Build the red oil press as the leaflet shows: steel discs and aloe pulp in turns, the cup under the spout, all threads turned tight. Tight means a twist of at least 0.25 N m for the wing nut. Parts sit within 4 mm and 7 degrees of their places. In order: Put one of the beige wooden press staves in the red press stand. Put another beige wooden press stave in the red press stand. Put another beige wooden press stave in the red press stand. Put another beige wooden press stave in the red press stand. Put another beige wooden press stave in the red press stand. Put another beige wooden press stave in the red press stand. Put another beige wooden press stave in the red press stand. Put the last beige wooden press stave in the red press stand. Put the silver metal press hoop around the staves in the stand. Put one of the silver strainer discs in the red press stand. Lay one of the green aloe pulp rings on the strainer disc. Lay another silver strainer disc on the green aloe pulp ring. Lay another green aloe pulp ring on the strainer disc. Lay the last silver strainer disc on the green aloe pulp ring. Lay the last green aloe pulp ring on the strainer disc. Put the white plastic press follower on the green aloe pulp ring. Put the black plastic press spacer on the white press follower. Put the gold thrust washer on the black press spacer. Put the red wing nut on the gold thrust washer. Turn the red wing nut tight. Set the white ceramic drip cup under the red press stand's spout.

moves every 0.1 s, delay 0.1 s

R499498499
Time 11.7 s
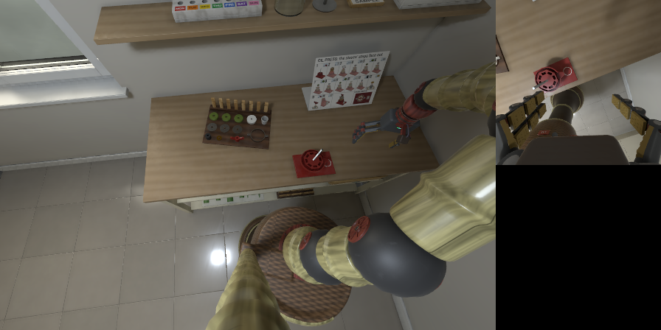C569 R628671338500600499597500477132e579536273

B500504500
B502516500
B503531500
B504545500
B505554501
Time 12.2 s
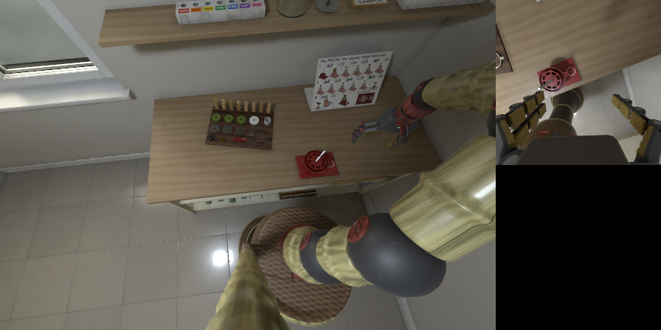C569 R625671339499600499597501477132e575536274

B506560501
R501499498 B506560500
B506556500
B505547500
B503534501
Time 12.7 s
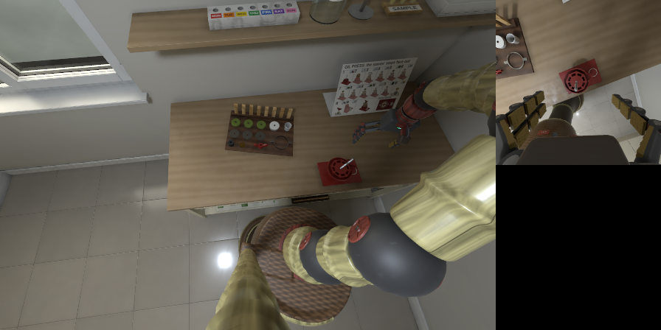C569 R628670338500600499597500477132e581536273

B502518500
hold
hold
hold
hold
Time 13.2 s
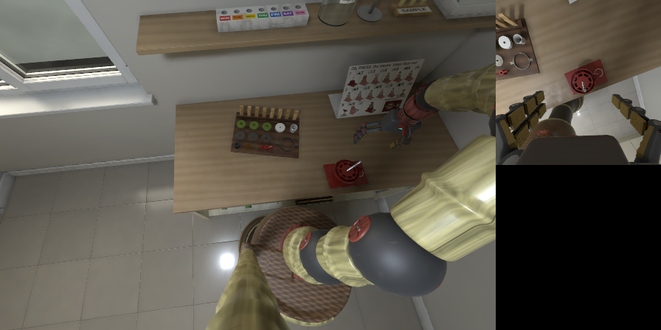C569 R628671338500600499597500477132e578536274

hold
hold
hold
hold
hold
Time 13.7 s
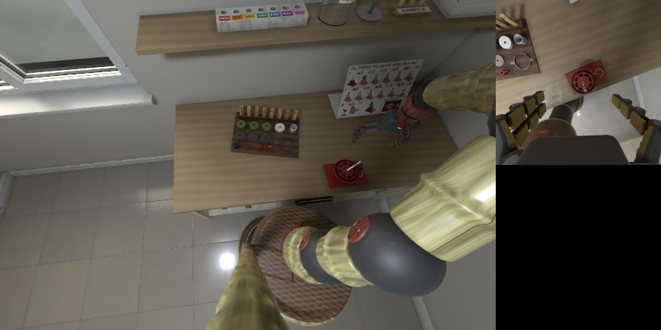C569 R628671338500600499597500477132e579536273

hold
R499498499
Re500504501
Re499506500
Re499508499
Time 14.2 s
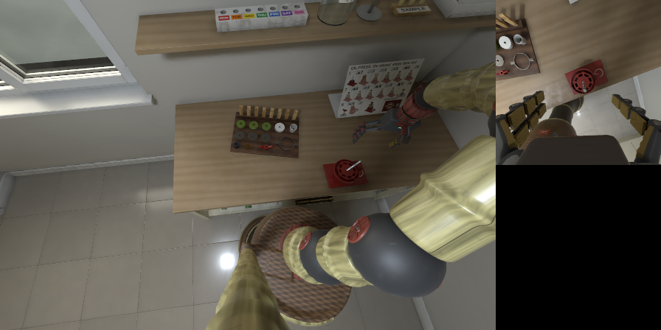C569 R627670338500600499597500477132e578536273

Re498508499
Re498510498
R499498499e498511498
Re497512497
Re497513497
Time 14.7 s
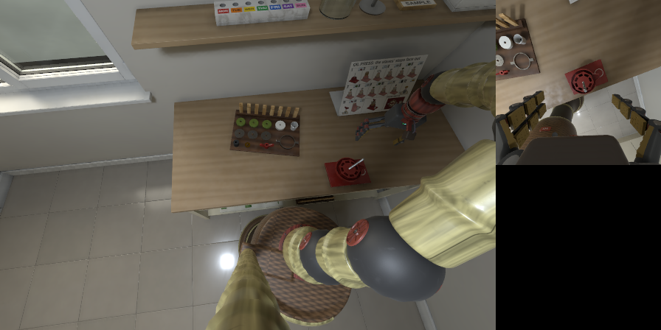C569 R627664338500600499597500477132e577534271

Re496515496
R500497499e496516496
Re496516496
Re497516497
Re497516497
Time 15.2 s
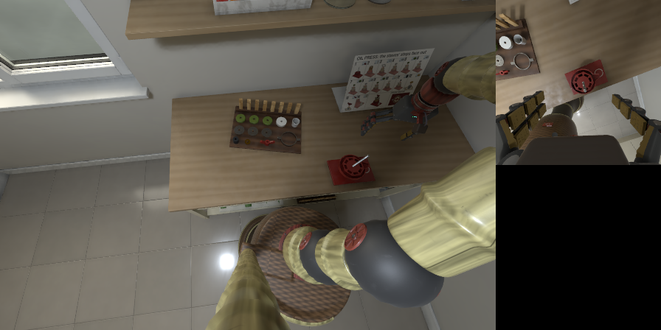C569 R628654339500600500597500477132e574532266

Re497516497
Re497516497
Re498516498
Re498515498
Re498515499
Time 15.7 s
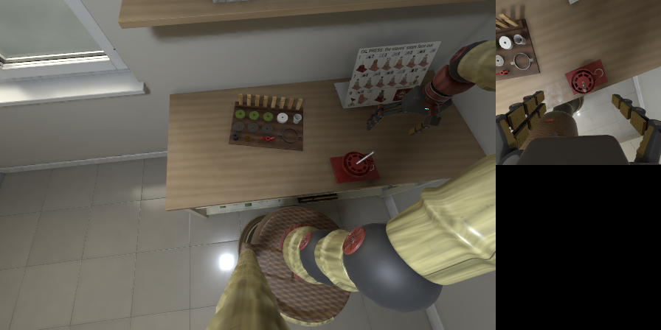C569 R628644339500600499597500477132e571530263

Re498515499
Re499515499
R500498500e499514499
Re499514500
Re499514499
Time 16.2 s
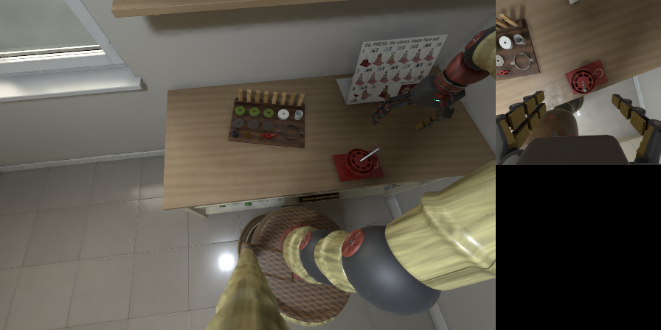C569 R628637339500600499597500477132e570528261

Re498515499
R499499499e499515499
Re499515500
Re499515499
Re499516499
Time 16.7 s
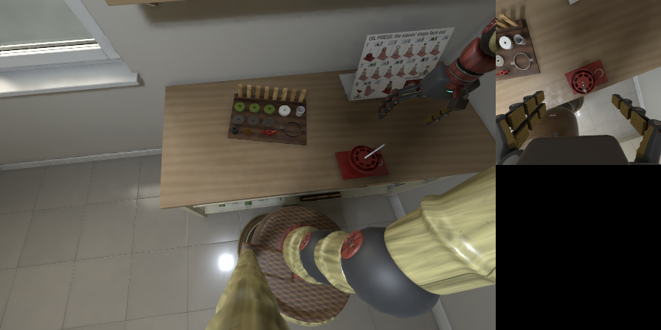C569 R628628339500600499597500477132e568528259

Re499516499
Re499516500
Re499516500
Re500516500
Re500515500
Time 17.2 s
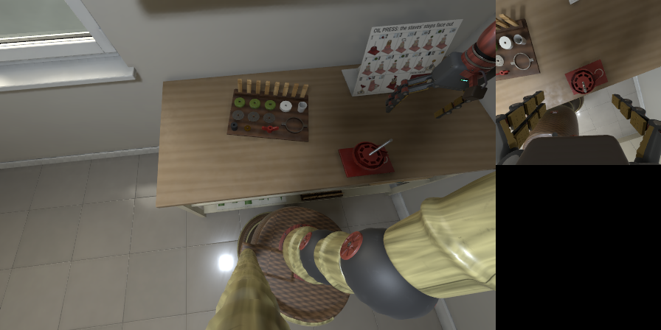C569 R627619339500600499597500477132e567527258

Re500515501
Re501515501
Re500513501
R499499499e501510502
R500500499e501507502
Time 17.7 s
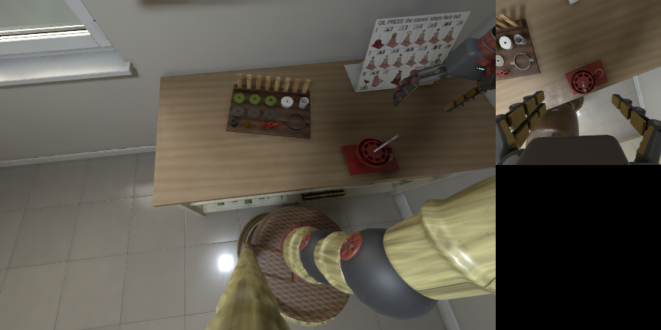C569 R627612339500600499597500477132e566526257

hold
Re502502503
R499499499
hold
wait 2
R497501502500502500460
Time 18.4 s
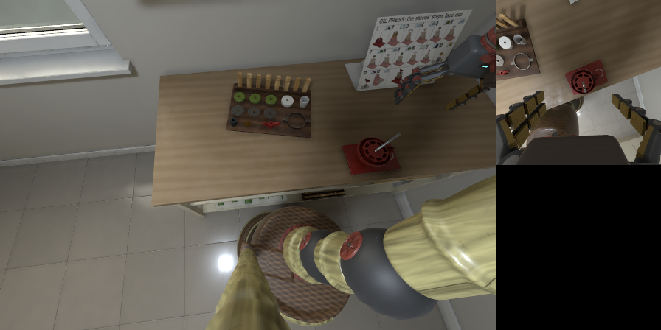C569 R628612339500600499597500477132e566526257

R494504507500504500460
R488508515500508500460
R483513522500512500500
R476519531501517500500
R471523537501521500460
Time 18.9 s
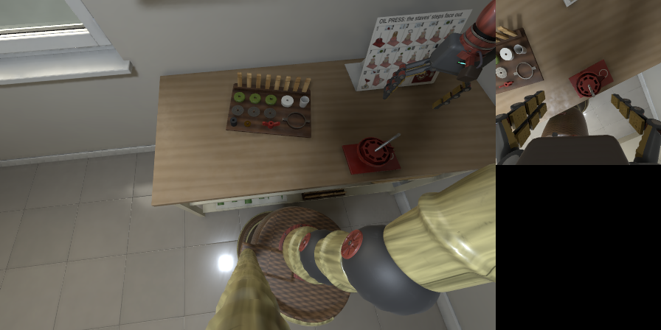C569 R621618348500600499592499460124e567528262

R467526542501524500460
R465528544501525500460
R464529545501525501460
R464528546501525501460
R465527546501526500460
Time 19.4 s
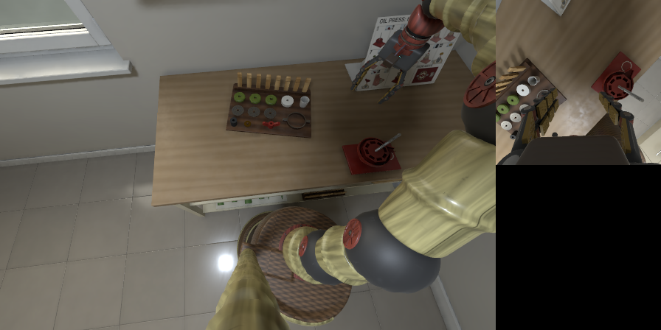C569 R604632371500600498566499425079e568534278

R466526547501526500460
R466524548502526500460
R466522550502526501467
R466519550502526501500
R468517550501526500500
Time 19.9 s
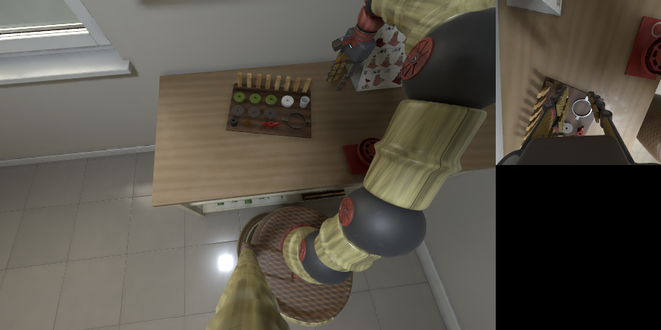C569 R586645396500600499525499403034e565545299

R471514547501524500500
R475511541502521501500
R482508531502516501500
R488506522502511500500
R494506512501506500500
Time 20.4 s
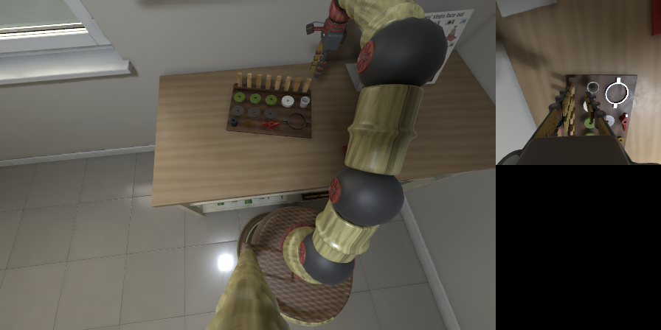C569 R574651415500600499491499400028e561557314

R498507504
R500505499501501501500
hold
hold
hold
